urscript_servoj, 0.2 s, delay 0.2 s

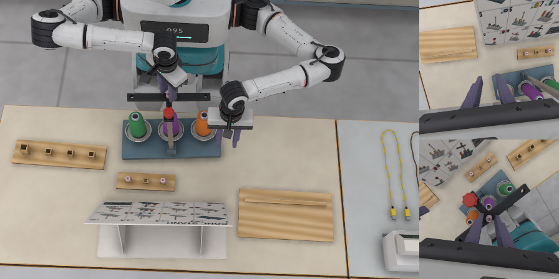R joints 127 17 -95 112 -55 83 -44, 301 -12 299, 0 0 -100, -70 -71 0, 30. L joints 108 44 -92 110 -79 93 -112, 435 175 247, 9 0 -100, 3 -100 0, 36. Torso joints 356. Base. Camera 1084 93 1677, -42 2 -91, -4 100 4
servoj([2.2161, 0.2961, -1.6544, 1.9569, -0.9566, 1.4522, -0.7667]) # right
rq_move(194) # right
servoj([1.8827, 0.7650, -1.6096, 1.9202, -1.3792, 1.6247, -1.9558]) # left
rq_move(184) # left
set_torso([0.356])
set_base([0.000, 0.000, 0.0000])

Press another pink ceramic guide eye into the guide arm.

servoj([2.2666, 0.4269, -1.6577, 1.9828, -0.9346, 1.5387, -0.8532]) # right
servoj([1.8675, 0.6651, -1.6626, 1.8651, -1.3944, 1.5815, -1.6856]) # left
set_base([0.000, 0.000, 0.0001])
